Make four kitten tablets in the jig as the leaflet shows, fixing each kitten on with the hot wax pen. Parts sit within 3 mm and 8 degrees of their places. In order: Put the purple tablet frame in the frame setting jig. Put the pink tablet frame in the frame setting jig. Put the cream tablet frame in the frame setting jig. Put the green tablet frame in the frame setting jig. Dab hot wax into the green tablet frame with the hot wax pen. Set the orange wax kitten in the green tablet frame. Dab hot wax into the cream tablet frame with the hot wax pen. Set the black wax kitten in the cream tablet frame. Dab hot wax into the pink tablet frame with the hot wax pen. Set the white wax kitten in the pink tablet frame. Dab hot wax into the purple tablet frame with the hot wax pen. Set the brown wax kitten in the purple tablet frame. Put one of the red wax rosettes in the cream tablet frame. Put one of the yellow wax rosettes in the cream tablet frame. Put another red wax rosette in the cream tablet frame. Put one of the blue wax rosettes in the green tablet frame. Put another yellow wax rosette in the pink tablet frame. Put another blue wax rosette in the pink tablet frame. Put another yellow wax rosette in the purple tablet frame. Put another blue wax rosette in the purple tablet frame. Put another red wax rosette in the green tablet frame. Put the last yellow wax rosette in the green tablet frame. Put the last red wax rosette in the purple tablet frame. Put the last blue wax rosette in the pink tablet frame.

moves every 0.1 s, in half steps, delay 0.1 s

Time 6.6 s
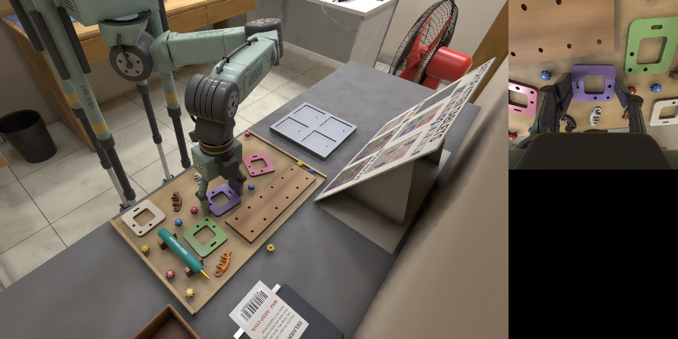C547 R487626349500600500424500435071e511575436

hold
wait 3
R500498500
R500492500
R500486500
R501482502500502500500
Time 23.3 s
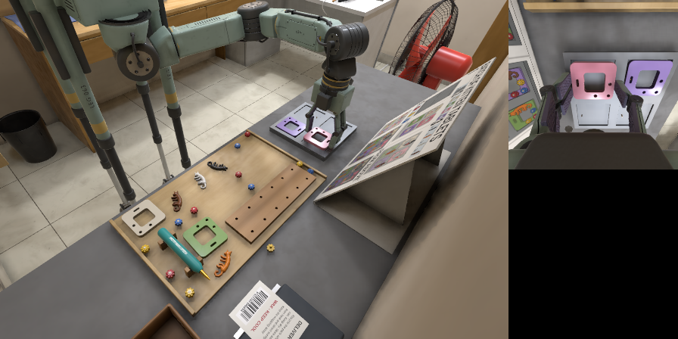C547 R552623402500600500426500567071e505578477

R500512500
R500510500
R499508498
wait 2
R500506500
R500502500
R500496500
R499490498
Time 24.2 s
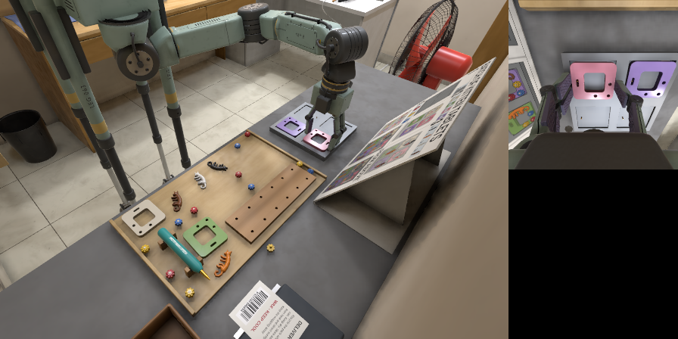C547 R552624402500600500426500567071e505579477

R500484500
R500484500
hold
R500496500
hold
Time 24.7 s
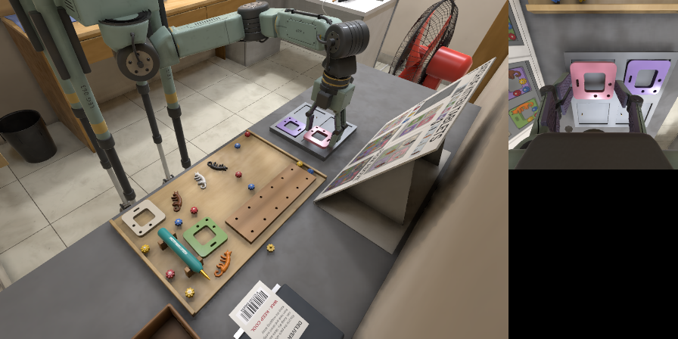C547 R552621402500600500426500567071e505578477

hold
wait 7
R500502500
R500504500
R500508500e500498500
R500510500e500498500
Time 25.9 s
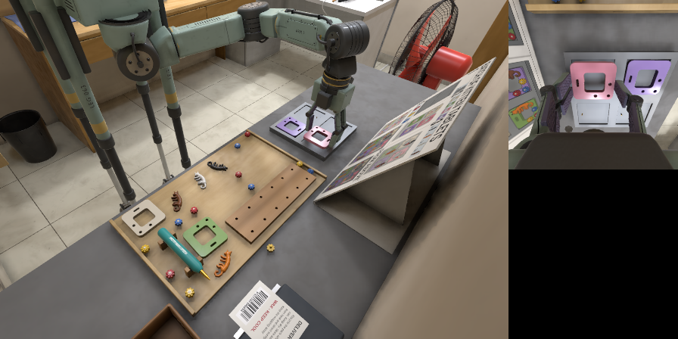C547 R552622402500600500426500567071e505578477

R500510500500498500500
R499510498
R501510497
R502510499
R500508500
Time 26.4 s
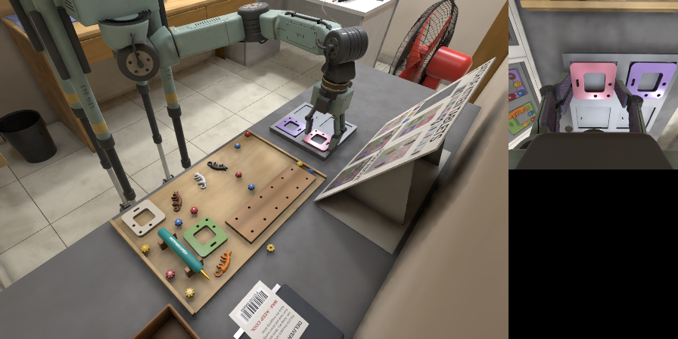C547 R553624402500600500425500567071e505578477

hold
R500502500
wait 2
R500502500500500500510
R500502500500500500508
hold
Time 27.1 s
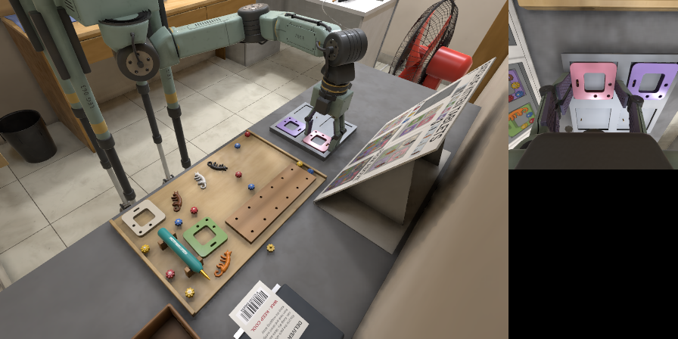C547 R552625402500600500425500567074e505579477

hold
R500498500
R500496500
R500492500
R500490500
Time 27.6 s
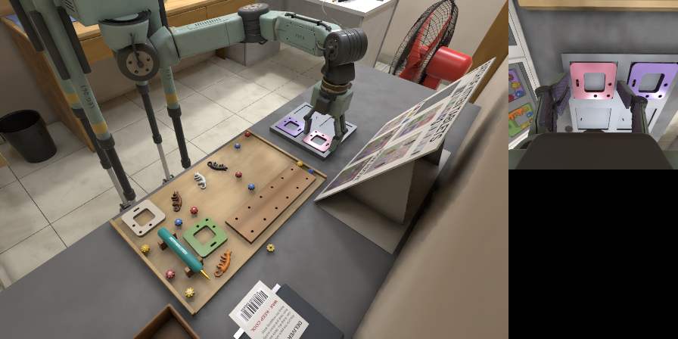C547 R552625402500600500425500567079e505579477

R496486497
R488486493
R472484482
R450484470e500488496
R431484457e500482491
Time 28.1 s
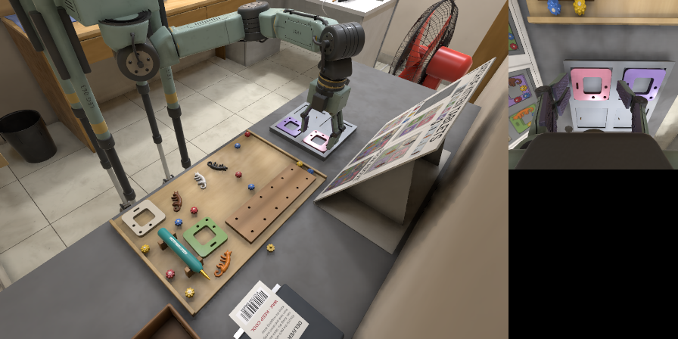C547 R548621399501600500425500567079e505578477

R420484449e502482486
R412484445499500503500e506488480
R411486443e508490474
R408488442e509488467
R408488442e509486463
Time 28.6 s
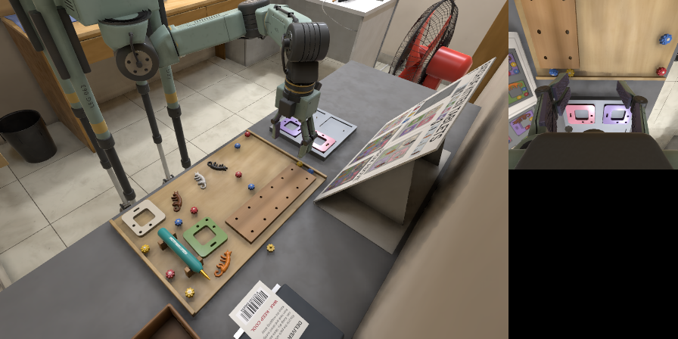C547 R526617385500600500425500567079e506574473

R410490445e508482456
R409492444e508482452
R408496442e509484445
R411498443e507484441
R412500445e505484436
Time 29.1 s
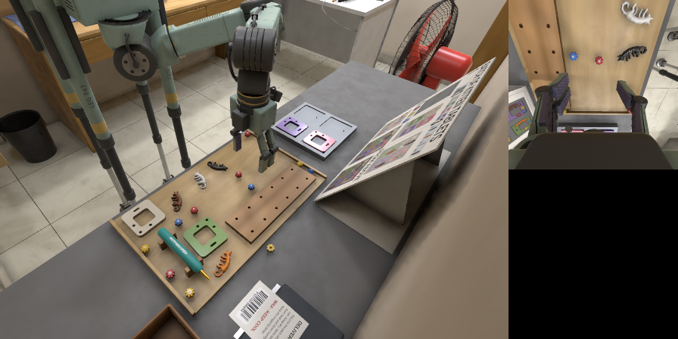C547 R502615370500600500425500567079e508569461

R408500442e504486429
R406502443e501484427
R408504442
R411504443
R412502445500498500500e489488417
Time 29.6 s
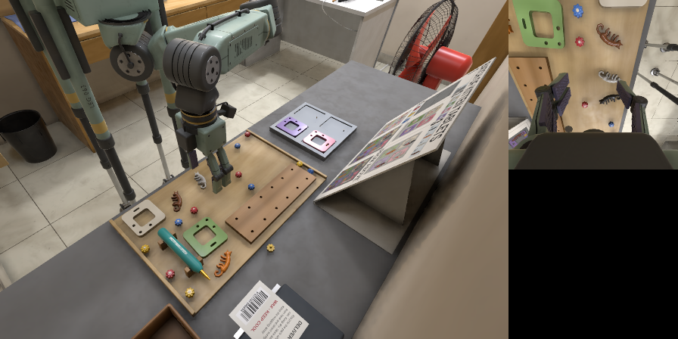C547 R477616355500600500425500567079e509564441

R410502445e482482416
R410504445e478484415
R418510448e477494420
R427516453e477498429
R443520463e481500445
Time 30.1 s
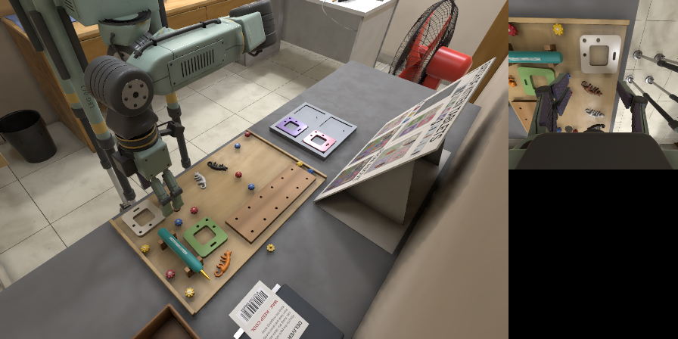C547 R454617340500600501425500566079e504561418

R466518479
R481512489
hold
hold
hold
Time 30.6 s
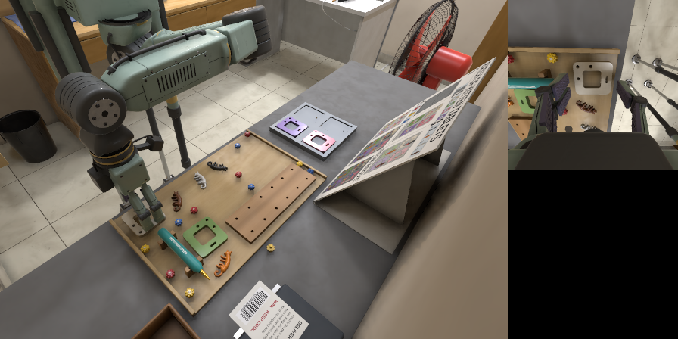C547 R447621336500600500425500566079e500561409

hold
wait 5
R500502500
R500504500
R500508500
R500510500
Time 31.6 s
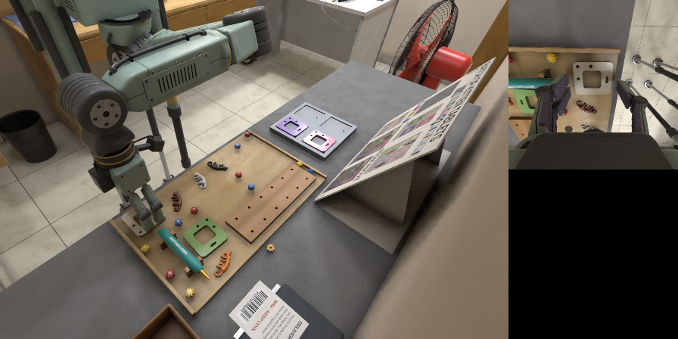C547 R447621336500600500425500566079e501561409

R500514500
R500516500
R500516500
R500514500
R497510499
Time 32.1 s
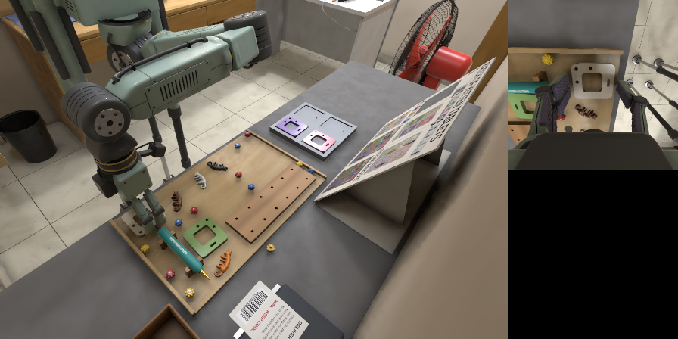C547 R447625336500600500425500566079e501563409

R499506498
R500504500
hold
hold
R500500500500498500487
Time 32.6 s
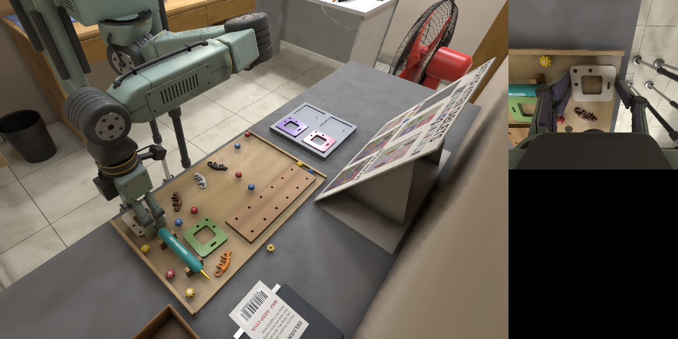C547 R447626336500600500425500566079e501564408

hold
R500500500500500500500
hold
hold
hold
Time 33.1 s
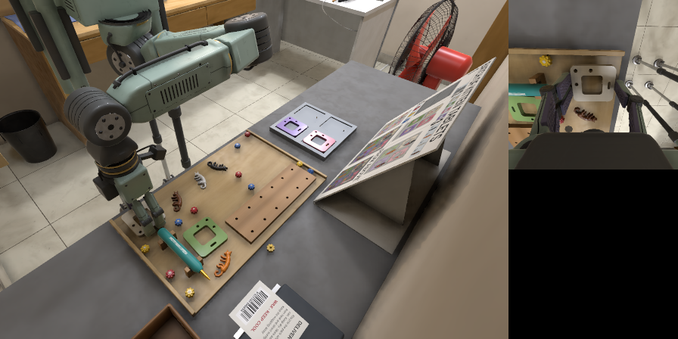C547 R447626336500600500424500566071e501564408

hold
R500500500500500500492
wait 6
R500498500
R500496500
R500492500
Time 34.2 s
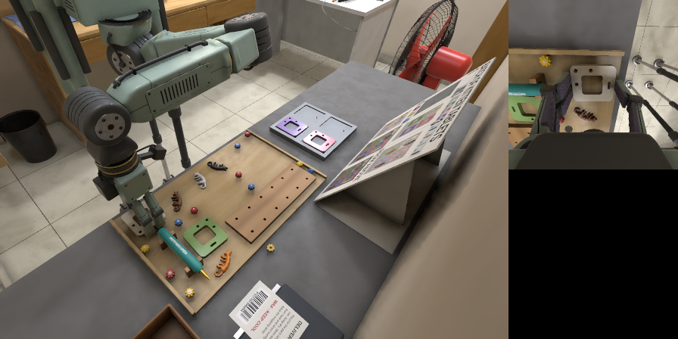C547 R447626336500600500424500566071e501564408

R503488501
R510484506500494500500e502486514
R520482515500484500500e507484528
R543480530500466500500e513482551
R565480544500452500500e525502570
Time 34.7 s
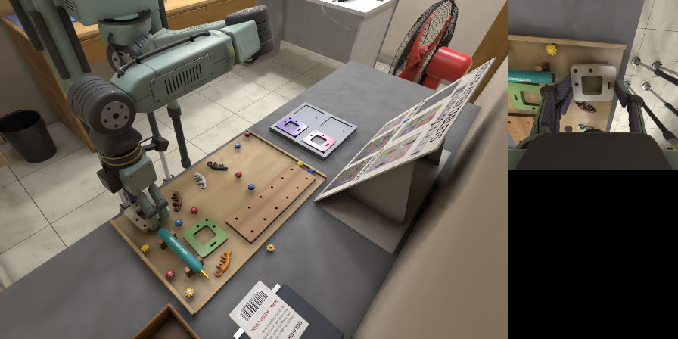C547 R450622338500600500419500559071e502562411

R581482554500440500500e531520585
R589486562501434502500e525512594
R593490564503430501500e515494601
R595492565502430499500e506486601
R592494563502432499500e499486596
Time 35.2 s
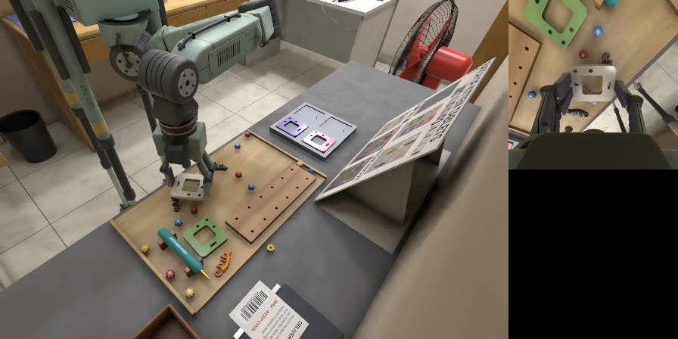C547 R473618354499600500400499505071e508563435

R592492563502432499500e493488592
R594492564502430499500e488488587
R592492563500432500500e485490580
R592494563502432499500e482488573
R594496564502430499500e487508566
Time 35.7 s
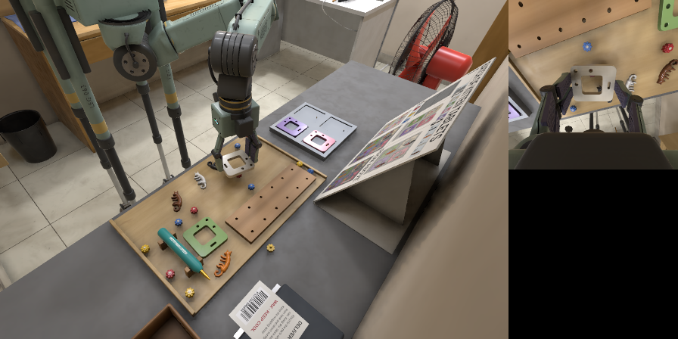C547 R497616371499600500417499444071e506560459

R592500563502430499500e493526561
R593502564502430499500e489516556
R594502564502430499500e484502550
R593502564501432497500e482496542
R592506563501432497500e485498534
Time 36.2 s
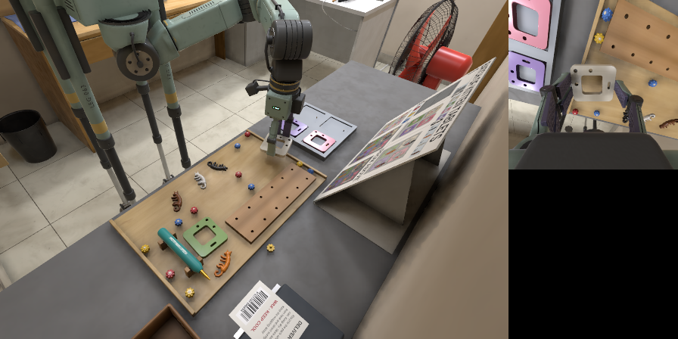C547 R522616388499600500468500405071e502562474

R594508564500430500500e487498528
R594508564500430500500e490498520
R592510563501432497500e493500514
R593510564501432497500e495500509
R592510563499432498500e501504502
